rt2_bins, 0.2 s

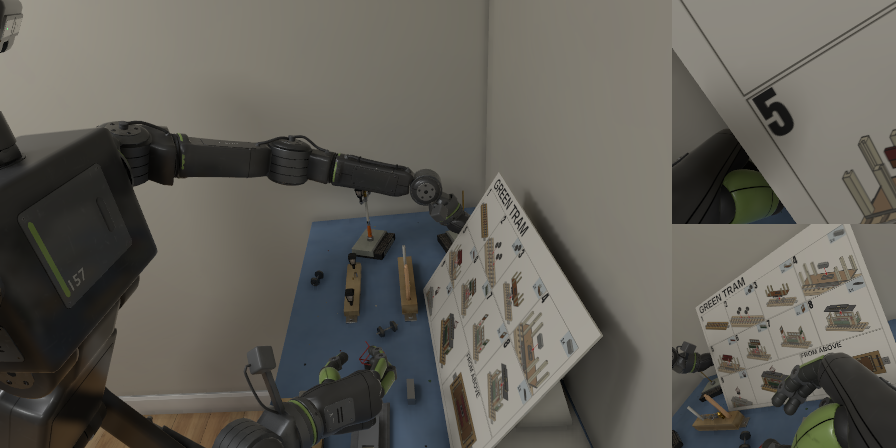R 462 -8 130, -5 94 -35, 100 5 0, 30, tips 15 24 124, 24 69 125, 6 69 126, -10 40 66, -21 39 59. L 680 343 20, 1 -19 -98, -100 -3 0, 0, tips 33 -78 95, 29 -110 121, 5 -40 64, -10 -37 59, -22 -37 55. Base. Camera 571 -480 635, -20 85 -49, 98 14 -14

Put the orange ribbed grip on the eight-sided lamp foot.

0 128 128 128 128 128 128 175 128 128 128 128 128 128 128 128 128 128 128 128 128 128 128 129 128 125 128 128 128 255 128 128 128 128 128 128 128 128 128 128 128 128 128 128 128 128 128 128
